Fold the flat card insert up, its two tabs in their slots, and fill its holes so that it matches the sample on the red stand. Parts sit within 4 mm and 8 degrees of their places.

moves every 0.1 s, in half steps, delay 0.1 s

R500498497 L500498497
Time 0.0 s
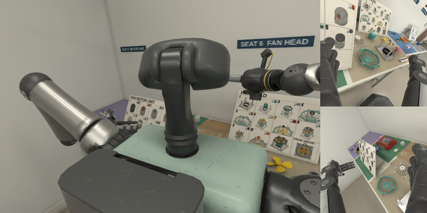C522 R559552419464522591588538526126t500425645i523574647m500574647r477574647e643573329 L457608463597515516521459411126t500576645i523426647m500426647r477426647e394534408

R500496497 L500494497
R502488496e500492500 L500486497e500490500
R502478496e502480499 L500476497e500478503
R502468496e502470499 L500468497e500468503
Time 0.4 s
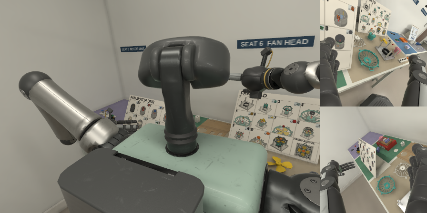C522 R559549419464522591588538526126t500425645i523574647m500574647r477574647e643571329 L457605463597515516521459411126t500576645i523426647m500426647r477426647e395531408

R500458497e500462500 L500458497e500462500
R500452497e500456503 L500450497e502456496
R500448497e498454504 L500448497e502454496
R502454496e498458501 L502454496e502458499
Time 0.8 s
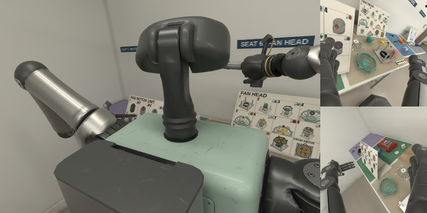C522 R559539419464522591588538526126t500425645i523574647m500574647r477574647e643561329 L457595463597515516521459411126t500576645i523426647m500426647r477426647e395522407

R500458494e500462500 L502458496e500460500
R500460494e500462500 L502458499e498462501
R500456497e500460500 L500456497e498460501
R500458497e500460500 L500458497e500460503
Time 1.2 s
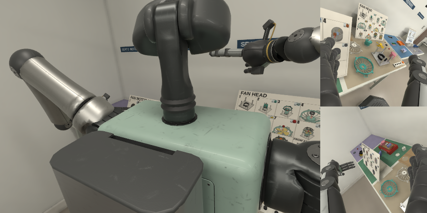C522 R559530419464522591588538526126t500425645i523574647m500574647r477574647e642552329 L457586463597515516521459411126t500576645i523426647m500426647r477426647e395513407

R500460497e500462500 L500458497e500460503
R502458496e500460500 L500458497e500460500
R502458496e500462500 L502460496e500462500
R502462496e500464500 L502462496e500464503
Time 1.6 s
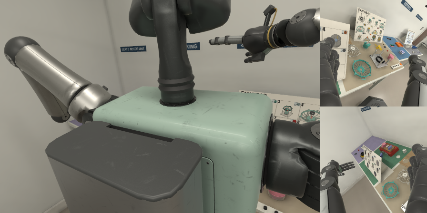C522 R559521419464522591589538526126t500425645i523574647m500574647r477574647e642543329 L457577463597515516521459411126t500576645i523426647m500426647r477426647e395504407

R500460497e500464500 L500460497e500462503
R500458497e500462500 L500458497e500460500
R499460496e500462500 L500458497e500460500
R500460494e500462500 L500458497e500462500
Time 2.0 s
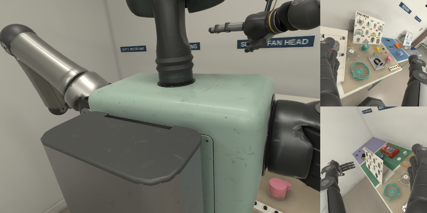C522 R559513419464522591588538526126t500425645i523574647m500574647r477574647e643534329 L457569463597515516521459411126t500576645i523426647m500426647r477426647e395495407

R502458496e500462500 L500458497e500462500
R502460496e500464500 L502460496e500462503
R500460497e500464500 L502460496e500460503
R500462497e502464499 L500460497e500462503
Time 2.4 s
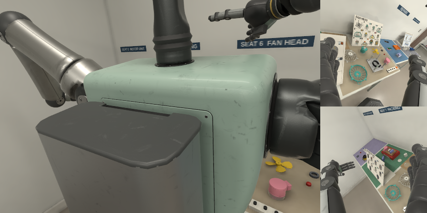C522 R559504419464522591588538526126t500425645i523574647m500574647r477574647e643526329 L457560463597515516521459411126t500576645i523426647m500426647r477426647e395487408

R502470496e502470496 L500468497e497468505
R500480494e502480496 L500480497e497478505
L500490497e498490504
R500498497
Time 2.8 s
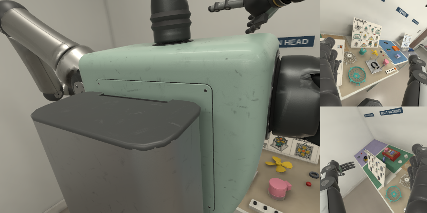C522 R559500419464522591589538526126t500425645i523574647m500574647r477574647e643521328 L457556463597515516521459411126t500576645i523426647m500426647r477426647e394482409

hold
L502496496
hold
hold
B503503499
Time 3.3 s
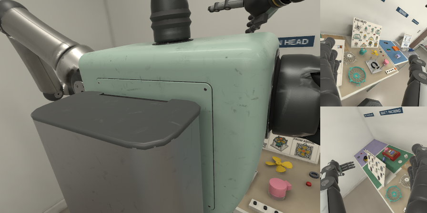C522 R559500419464522591588538526126t500425645i523574647m500574647r477574647e643521329 L457555463597515516521459411126t500576645i523426647m500426647r477426647e394481408

B508509497
B515516495
B521522494
B527528492
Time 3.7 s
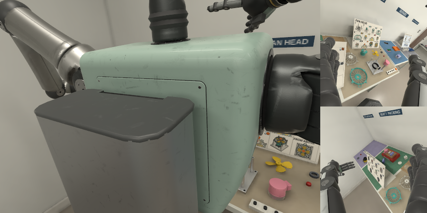C522 R558499425465521591589538525126t500425645i523574647m500574647r477574647e641521335 L457555471598515515520459411126t500576645i523426647m500426647r477426647e393482418

B532534490
B537539488
B540542488
B543545487
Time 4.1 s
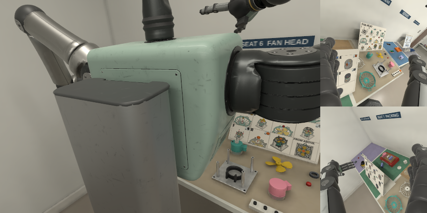C522 R556499447468522592590538522126t500425645i523574647m500574647r477574647e636521353 L457555495598515512517459410126t500576645i523426647m500426647r477426647e391482444

R500498497 B546548486
B547550485
B547549485
B546548486
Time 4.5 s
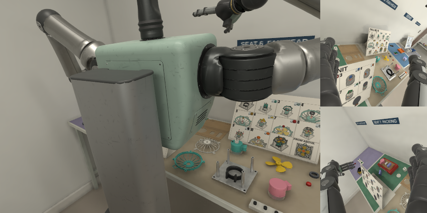C522 R554500474472522593591538518126t500425645i523574647m500574647r477574647e630521375 L457556526599515507513459410126t500576645i523426647m500426647r477426647e390482477

B546548486
B542544486
B540542487
B535537489
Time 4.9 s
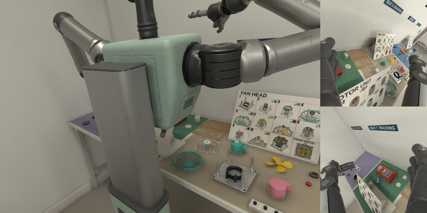C522 R554500498476522595591538514126t500425645i523574647m500574647r477574647e625521396 L459555555599515503509459409126t500576645i523426647m500426647r477426647e390481509

B531533491
B525527492
B520521494
B514514496
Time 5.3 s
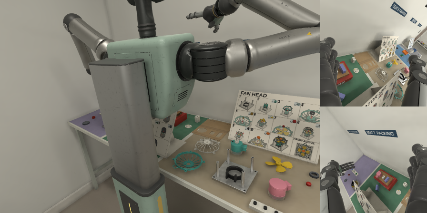C522 R554500513478522595592538512126t500425645i523574647m500574647r477574647e623521409 L461556572599515501507459409126t500576645i523426647m500426647r477426647e391481528

B507507498
hold
hold
hold
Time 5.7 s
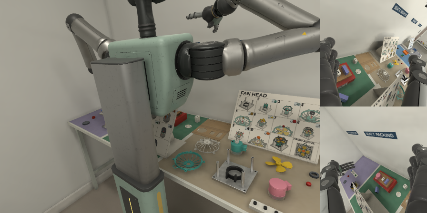C522 R555499514479522595592538512126t500425645i523574647m500574647r477574647e623521411 L462555574599515500507459409126t500576645i523426647m500426647r477426647e391481530

hold
hold
hold
hold
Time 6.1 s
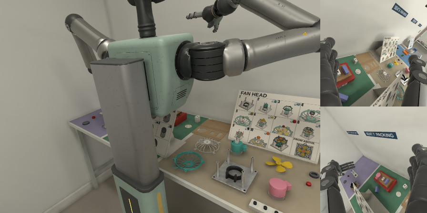C522 R555500515479522595592538512126t500425645i523574647m500574647r477574647e623521412 L461555574599515500507459409126t500576645i523426647m500426647r477426647e391482531

hold
hold
hold
Li500498499r500498499
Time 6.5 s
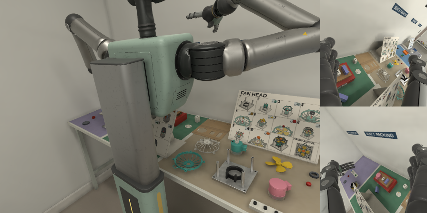C522 R555499514479522595592538512126t500425645i523574647m500574647r477574647e623521412 L461555574599515500507459409126t500576645i523426647m500426647r477426647e391481531

Li500491496r500491496
Li500483491r500483491
Li500481489r500481489
Li500481487r500481487
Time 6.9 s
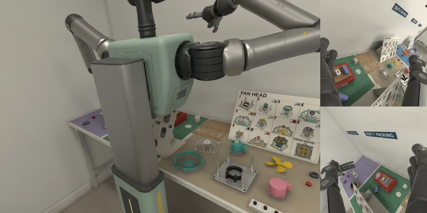C522 R555499515479522595592538512126t500425645i523574647m500574647r477574647e623521412 L461555574599515500507459409126t500576645i523412639m500426647r477412639e391481531

Li500486490r500486490
hold
Li500496497r500496497
hold
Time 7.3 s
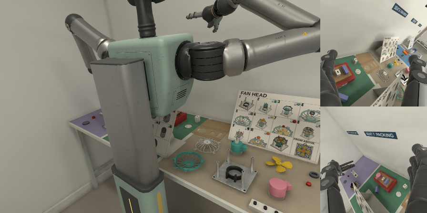C522 R555499515479522595592538512126t500425645i523574647m500574647r477574647e623521412 L461555574599515500507459409126t500576645i523397629m500426647r477397629e391481531

R500502497497500505500t500503500i500497500m500497500r500497500 L502502499494498500500t500496500m500504500
R502510499491502514500t500507500i500493500m500493500r500493500 L505510503482494497500t500493500m500507500e481518493
R506522500484504522500t500510500i500491500m500491500r500491500 L512522511466488495500t500490500m500510500e473530494
R508536503478506530500t500511500i500490500m500490500r500490500 L519536515452486494500t500490500m500510500
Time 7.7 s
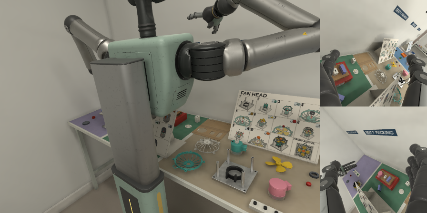C522 R555502515478526594588548508118t500431646i523567647m500567647r477567647e623521412 L463558576599514503510447416118t500569645i523397629m500433647r477397629e387485530

R511550509475508535500t500509499i500490499m500490499r500490499 L524544516442486495500t500491500m500510500
R512560511472510535500t500507499i500489499m500489499r500489499 L533544514439486495500t500492500m500510500
R515566511471512533500t500506500i500489500m500489500r500489500 L540544510439490495500t500494500m500511500
R515566508472514532500t500506500i500489500m500489500r500489500 L546542505441494496500t500494500m500511500
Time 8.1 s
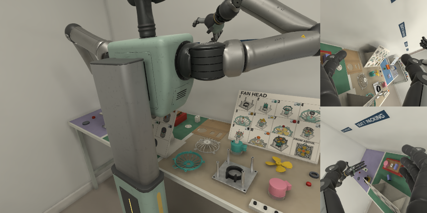C522 R558515518476539589572569489096t500441645i523554646m500554646r477554646e623525414 L470568580599511507513415449096t500559646i523397629m500446647r477397629e385495535

R512566508471516531500t500507500i500489500m500489500r500489500 L554540498439496497500t500494499m500511498
R512566508470518529500t500508500i500489500m500489500r500489500 L563538493439498497500t500493499m500511494
R512566511471518528500t500509500i500489500m500489500r500489500e499504511 L566534487439502500500t500492499m500511489
R512568508471520525500t500510500i500488500m500488500r500488500e501492502 L571532483440504504500t500491500m500511487
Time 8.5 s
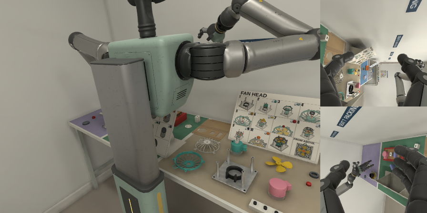C522 R560531521477552582551578465075t500448645i523541647m500541647r477541647e623528417 L483577579599512502512401494074t500552645i523397629m500461641r477397629e385505540

R512568505473522524500t500510500i500489500m500489500r500489500e501498507 L575528477441506506500t500491497m500507492
R511566504473522521500t500510500i500495500m500495500r500495500e499492511 L577522470441510509500t500491493m500504494
R510566502473522518500t500510500i500496500m500496500r500496500e499490514 L580518464442512513500t500491490m500503497
R508566501475524517500t500510500e499484511 L581516459445514519500t500491488
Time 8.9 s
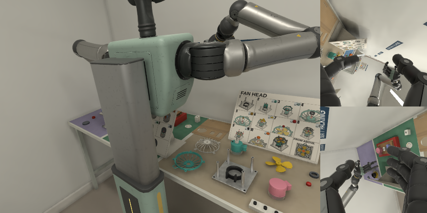C522 R563546522480565573530575442056t500459645i523532647m500532647r477532647e623526418 L501583573598516489519409538055t500541640i523397629m500469631r477397629e385517545

R507568499476526515500t500503500i500499500m500499500r500499500e498486515 L581516453446516523500t500491489
R506568498478528514500t500508498i500495499m500495499r500495499e496492522 L583518446450518528500t500492497i500501501m500508497r500501501
R506568495476528513500t500502499i500499500m500499500r500499500e494488527 L586522438455520534500t500503503i500501500m500501500r500501500
R505566493478528508500t500505500e494484529 L587526432460522540500t500502500m500499501
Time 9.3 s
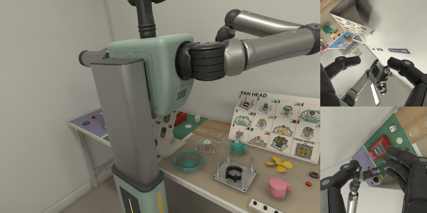C522 R565562522486575564508565425045t500466644i523528646m500528646r477528646e622523423 L520588561591527468542436564041t500532632i523398630m500474629r477398630e390536550

R503568492480528507500t500508499i500497500m500497500r500497500e494478527 L582530426467522545500t500499498i500499499m500498501r500499499
R504570489482530507500t500501500i500501500m500501500r500501500e491484532 L576532417473522548500t500493498i500499499m500510497r500499499e611600551
R502566487486530505500t500501500e488482535 L565534419482520553500t500499499i500497498m500499500r500497498
R500568484486530502500e485472540 L555532420491518556500t500499499i500496496r500496496
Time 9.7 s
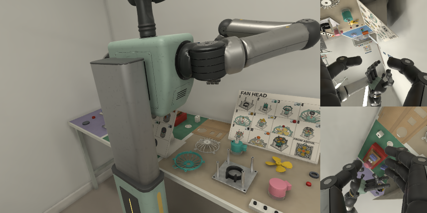C522 R566578520496583555487554417042t500469644i523529646m500529646r477529646e620519429 L536596544572546447568470567037t500531630i523401632m500476629r477401632e411558560

R500568484487532501500e483474544 L542532426498514558500i500496497r500496497
R500566484489532499500e480482550 L530532437506510559500
R498568483490532498500e476488555 L522528449517506559500e634470537
R498568486492530497500e472486559 L512524463525500556500e624434535
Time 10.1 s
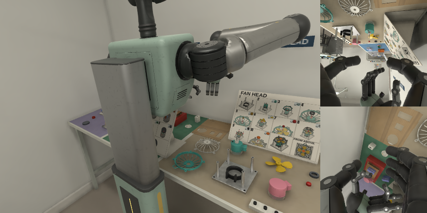C522 R566593517509588547467547418043t500469645i523530646m500530646r477530646e616514440 L543604530542572445580501561043t500531629i523398630m500471631r477398630e440559568

R498568486493530495500e467492566 L504516480531496547500e609420527
R498568486496532493500e460492570 L499506496534494536500e587422514
R498568486499530493500e457500569 L498500504538490531500e586418507
R497570484501528492500e451502572 L499500508544486536500e608402499
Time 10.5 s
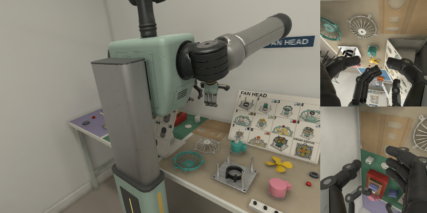C522 R566609515523588541451546427043t500469645i523530646m500530646r477530646e608512455 L544607529519593467575508566043t500531629i523399630m500471631r477399630e460541572

R497570484501524492500e450514568 L501506513549486534500e620400483
R499568487502520493500e462534554 L503518513545488527500e604420470
R497570487502512496500e475552538 L502546506531490518500e578450474
R491570492502506499500e483554526 L499580496e549480481
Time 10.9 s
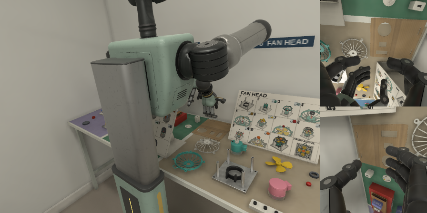C522 R566625512533587537443550435043t500469645i523530646m500530646r477530646e599519468 L544612533501600499567501574043t500531629i523399630m500471631r477399630e482524567

R485568498e490560516 L498600491e534504484
R480568501e492570509 L501604492e528532486
R480562501e491566508 L502602493e524554487
R481554503e487550509 L500604494e516574491
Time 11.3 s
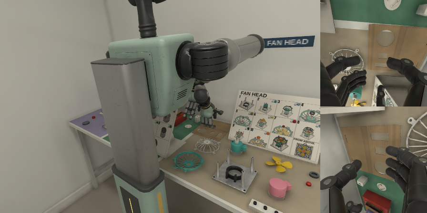C522 R563640512533587537442550436043t500469645i523530646m500530646r477530646e596533471 L544635532499600500566501575043t500531629i523399630m500471631r477399630e488530564

R486542502 L500596494e506574492
R489528499 L497578497
R492514499 L499548498502500499500
L500518497
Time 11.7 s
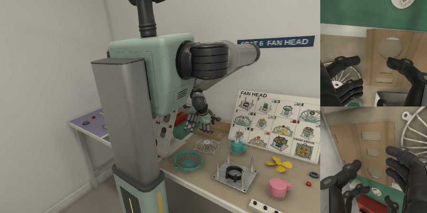C522 R561647513533587537442550436043t500469645i523530646m500530646r477530646e593539473 L544652532500600500566500575043t500531629i523399630m500471631r477399630e490542562

hold
R499498496
hold
hold
hold
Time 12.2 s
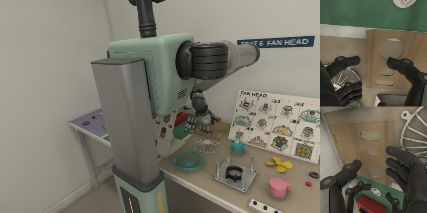C522 R561647513533587537442550436043t500469645i523530646m500530646r477530646e593539473 L544653531500600500567500575043t500531629i523399630m500471631r477399630e490542562

R497498497 L497496497
hold
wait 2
R502504496498498501500 L502510496
R503510495495498504500 L503522492
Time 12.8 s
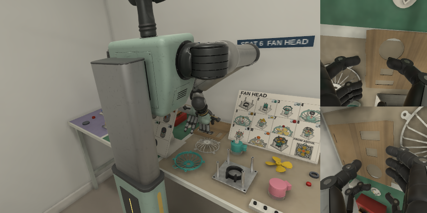C522 R560647513533587537442550435043t500469645i523530646m500530646r477530646e594539472 L544653531500600500567500575043t500531629i523399630m500471631r477399630e490543562

R506516492494498505500 L505538488
R508520491494498505500 L505548490500498500500
R506518489494500505500 L502542493
R505514493495500504500 L500528497
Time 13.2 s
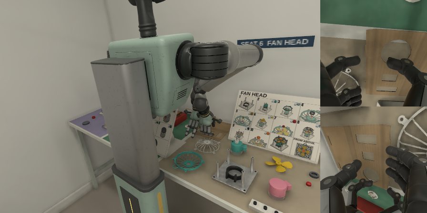C522 R562651511529590534441544432043t500469645i523530646m500530646r477530646e597540469 L545662530499600500566500575043t500531629i523399630m500471631r477399630e492549559

L499520498
L499512498
L499506498
Lt500501500
